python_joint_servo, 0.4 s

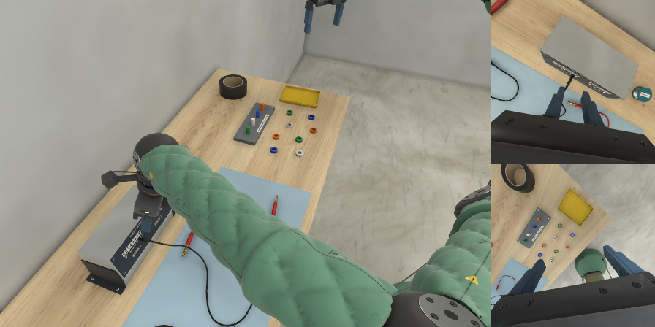R joints 117 11 -94 76 -65 97 -114, 794 127 340, 0 0 -100, 0 -100 0, 110. L joints 27 120 -39 105 101 -66 54, 504 848 155, 15 22 -96, 81 -58 0, 32. Torso joints 533. Camera -4 910 795, 60 -38 -70, -52 -85 1
right.servo_j([2.041, 0.200, -1.641, 1.331, -1.131, 1.698, -1.998])
right.gripper.move(0.110)
left.servo_j([0.477, 2.098, -0.683, 1.835, 1.761, -1.154, 0.942])
left.gripper.move(0.032)
torso.move(0.533)

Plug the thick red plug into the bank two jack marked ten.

right.servo_j([2.042, 0.201, -1.641, 1.332, -1.131, 1.699, -1.997])
left.servo_j([0.397, 2.135, -0.628, 1.888, 1.697, -1.167, 1.320])
